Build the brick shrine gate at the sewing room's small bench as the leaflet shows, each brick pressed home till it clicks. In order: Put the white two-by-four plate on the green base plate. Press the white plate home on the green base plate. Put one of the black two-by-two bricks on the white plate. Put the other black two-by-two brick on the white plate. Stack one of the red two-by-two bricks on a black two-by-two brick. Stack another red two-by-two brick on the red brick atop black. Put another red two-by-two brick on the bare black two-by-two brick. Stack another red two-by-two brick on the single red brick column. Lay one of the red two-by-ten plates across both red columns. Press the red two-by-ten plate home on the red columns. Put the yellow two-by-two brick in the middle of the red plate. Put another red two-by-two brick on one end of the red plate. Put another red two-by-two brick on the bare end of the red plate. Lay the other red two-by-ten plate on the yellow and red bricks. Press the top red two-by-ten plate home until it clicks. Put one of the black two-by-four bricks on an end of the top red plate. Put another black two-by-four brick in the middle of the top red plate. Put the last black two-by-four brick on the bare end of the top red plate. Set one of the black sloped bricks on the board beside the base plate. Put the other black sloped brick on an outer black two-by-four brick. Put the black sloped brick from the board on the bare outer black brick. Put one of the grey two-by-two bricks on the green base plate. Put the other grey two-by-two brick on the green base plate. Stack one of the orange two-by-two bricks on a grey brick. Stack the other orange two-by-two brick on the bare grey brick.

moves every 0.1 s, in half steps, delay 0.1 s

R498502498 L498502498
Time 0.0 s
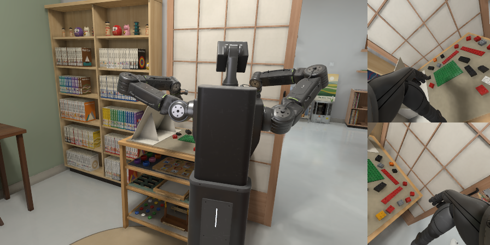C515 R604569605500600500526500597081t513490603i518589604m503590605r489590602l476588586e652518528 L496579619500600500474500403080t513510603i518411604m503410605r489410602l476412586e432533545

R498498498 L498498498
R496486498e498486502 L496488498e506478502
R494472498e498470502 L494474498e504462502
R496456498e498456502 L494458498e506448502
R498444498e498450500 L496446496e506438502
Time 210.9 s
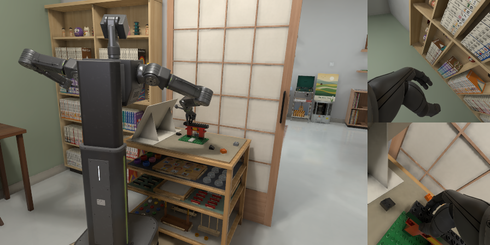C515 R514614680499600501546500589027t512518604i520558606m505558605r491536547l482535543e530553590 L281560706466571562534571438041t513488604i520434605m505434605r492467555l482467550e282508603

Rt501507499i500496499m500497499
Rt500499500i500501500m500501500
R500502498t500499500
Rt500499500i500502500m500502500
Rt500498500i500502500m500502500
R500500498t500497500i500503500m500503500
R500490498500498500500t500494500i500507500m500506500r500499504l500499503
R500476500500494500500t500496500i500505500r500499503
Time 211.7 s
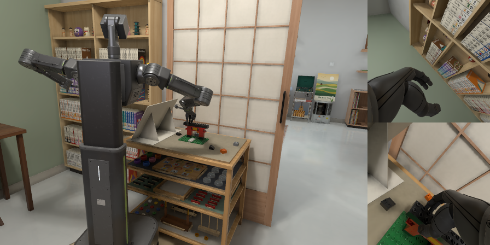C515 R513614680499600501545500589037t512514605i520563606m505563605r491536548l482535543e530552590 L281560706466571562534571438041t513488604i520434605m505434605r492467555l482467550e282508603

R494458504500486500500t500498500m500503500r500498505l500499505
R488444507500474500500i500501499r500500503
R485442509500466500500t500501500r500501503
R481446511500458500500r500500502l500500501
R481456513500456500500l500500501
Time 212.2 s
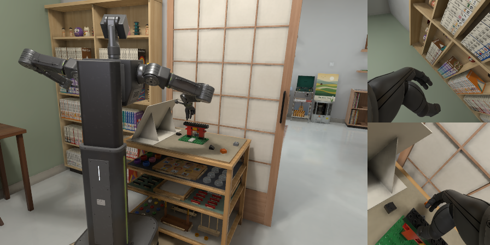C515 R511603682499600500527500596041t512512604i520566605m505566605r491535553l481534548e532547590 L281560706466571562534571438041t513488604i520434605m505434605r492467555l482467550e282508603

R481464513500456500500
R481472515502456500500r500500501l501500501
R479476513502456500500
R479482513500454500500
R479484513500454500500r500499501l500499501e501484518
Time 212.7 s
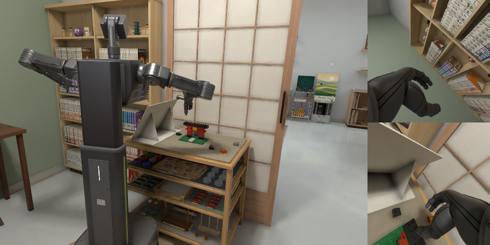C515 R506596685499600500494500600041t512513604i520566605m505566605r492535555l482533549e533545591 L281560706466571562534571438041t513488604i520434605m505434605r492467555l482467550e282508603

R481490513500456500500e499488522
R481492513500456500500
R479498513500456500500
R479502513500454500500
R479508513500454500500
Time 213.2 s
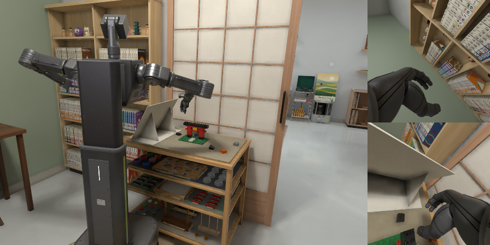C515 R502595688500600500461500592041t512513604i520566605m505566605r492534556l482532550e532544596 L281560706466571562534571438041t513488604i520434605m505434605r492467555l482467550e282508603

R479514513500456500500
R481520513502456500500
R481530511502456500500
R481544511500454500500
R481560511500456500500
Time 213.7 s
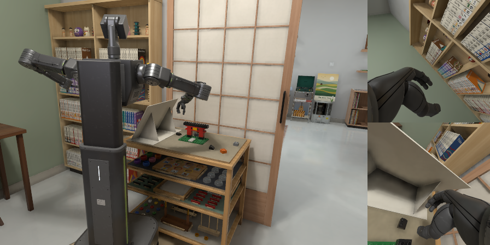C515 R497600692500600500432500573041t512513604i520566605m505566605r492534556l482532550e528549604 L281560706466571562534571438041t513488604i520434605m505434605r492467555l482467550e282508603

R481584511500460500500
R483606509502466498500
R490614505502476498500
R494608502
R498584500
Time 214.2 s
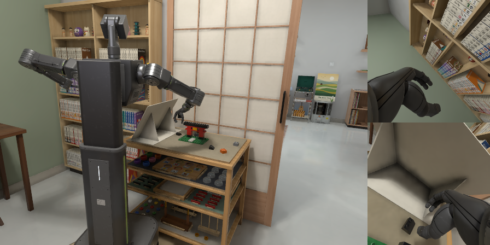C515 R494621694500600500417500556041t512513604i520566605m505566605r492534556l482532550e518559612 L281560707466571562534570438041t513488604i520434605m505434605r492467555l482467550e282508603

R500558498
R502532498
R502514498
R502504498500500500500
R500502498
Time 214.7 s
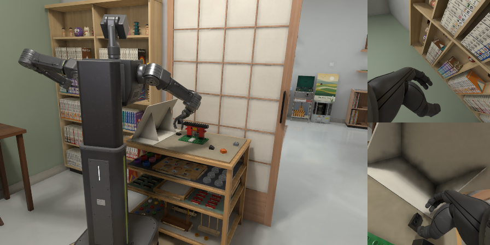C515 R494628694500600500417500556041t512513604i520566605m505566605r492534556l482532550e515562613 L281560706466571562534571438041t513488604i520434605m505434605r492467555l482467550e282508603

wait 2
R500504500498498500500
R500508500494498498500
R500514500486498497500
R500520502480500497500
R500526502476500494500
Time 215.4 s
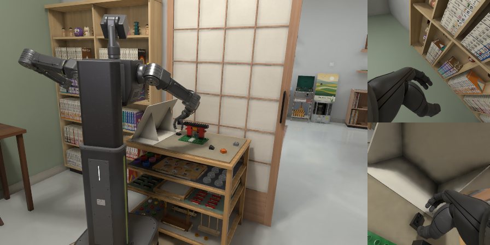C515 R494630694501600493416505554041t512513604i520566605m505566605r492534556l482532550e512562617 L281560706466571562534571438041t513488604i520434605m505434605r492467555l482467550e282508603

R500530502476500494500
R502534502480498495500
R502534502486498497500
R500530500
R500526498
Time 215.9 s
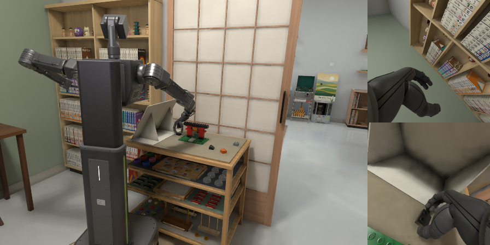C515 R494637694504598479416514552041t512513604i520566605m505566605r492534556l482532550e503563626 L281560707466571562534570438041t513488604i520434605m505434605r492467555l482467550e282508603

hold
R502510498
hold
Rt500503500i500498500m500497500
Rt500505500i500495500m500495500
Rt500505500m500495500
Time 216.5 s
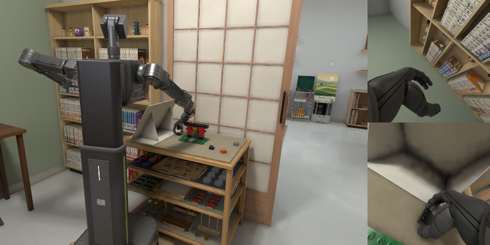C515 R494639694504598479416515552039t512514605i520565605m505565605r492534556l482532550e501563627 L280560706466571562534571438041t513488604i520434605m505434605r492467555l482467550e282508603

Rt500505500i500496500m500495500
Rt500504500i500496500m500495500
Rt500499500i500496500m500497500
Rt500501500i500501501m500499500
Rt501510498i499498500m500496499r500500499l501500499
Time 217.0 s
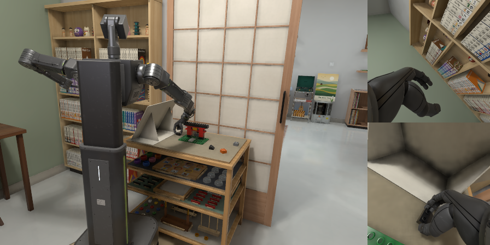C515 R494639694504598479416515552030t512516605i520560605m505559606r492534556l482532550e501564627 L281560706466571562534571438041t513488604i520434605m505434605r492467555l482467550e282508603

Rt502520495i499493498m500493497r500500497l501500498
Rt502524493i499489497m499489496
R500500500t502522493r500500497l501500498
R500488500i499489497m499488495l501500498
R502470500r500500498
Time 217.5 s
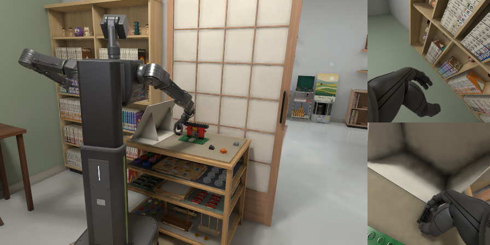C515 R494638694504598479416515552027t513520604i520560605m505559605r492534552l483532548e502563626 L281560706466571562534571438041t513488604i520434605m505434605r492467555l482467550e282508603

R502438498r500500498l500500498e549468479
R502410496500502500500e564456472
R505386490500510500500t501522493m500489496r500500498l500500498e575446461
R507378482500518502500
R512388473500530502500
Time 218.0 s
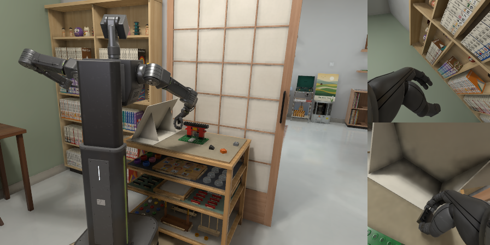C515 R494621693505598480418515555027t513520604i520559605m505559605r492533550l482533545e515555619 L281560706466571562534571438041t513488604i520434605m505434605r492467555l482467550e282508603

R516408465500538502500r500501498l500501499
R521434459500546502500
R521454457500548502500
R521470457500548502500
R519480459500548502500
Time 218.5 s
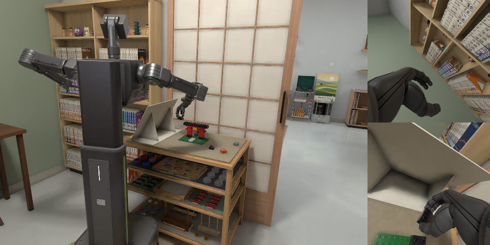C515 R498604686498598480438515577027t512520604i520559605m505559605r492534548l482534544e528548604 L281560706466571562534571438041t513488604i520434605m505434605r492467555l482467550e282508603

R519488459500548502500
R519494459500548502500
R519498457500546500500
R521502457500546500500
R519504459498546500500
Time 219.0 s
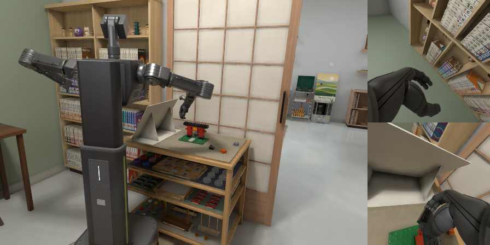C515 R501602678491598482466514593027t512520604i520559605m505559605r492534548l482534544e532544594 L281560706466571562534571438041t513488604i520434605m505434605r492467555l482467550e282508603

R519508459498548502500
R519510459500548502500
R519512457500548500500
R519514457500548500500
R519516457500548500500
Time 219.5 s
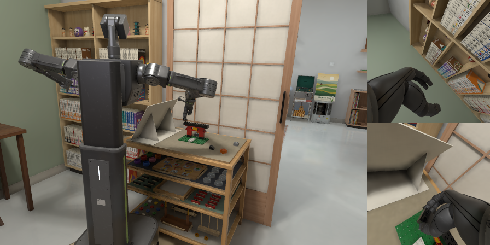C515 R506603669484598486505515599027t512520604i520559605m505559605r492534548l482534544e536539582 L281560706466571562534571438041t513488604i520434605m505434605r492467555l482467550e282508603

R519518457500548500500
R519520457500548500500
R519522459500548500500
R519522459500548500500
R519524459500548500500
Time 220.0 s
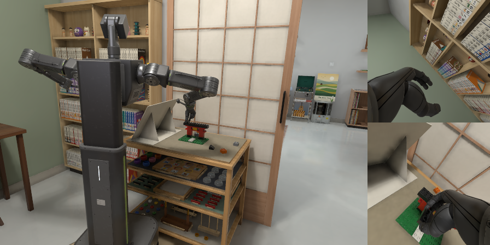C515 R510607660481598493540515590027t512520604i520559605m505559605r492534548l482534544e536537575 L281560706466571562534571438041t513488604i520434605m505434605r492467555l482467550e282508603

R519526457500548500500
R519528457500548500500
R517528457500548500500
R517530457500548500500
R519530457500548500500
